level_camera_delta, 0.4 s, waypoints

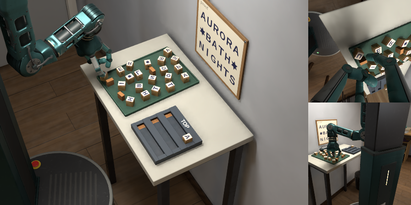R -221 1298 1329, 30 95 -10, 90 -32 -30, 40, tips 0 30 107, 24 14 152, -24 14 152. Base. Camera 1357, -2 74 67, 100 2 0

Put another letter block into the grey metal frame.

R493505508500498503501t500500499i500500500m500500500 B500500500
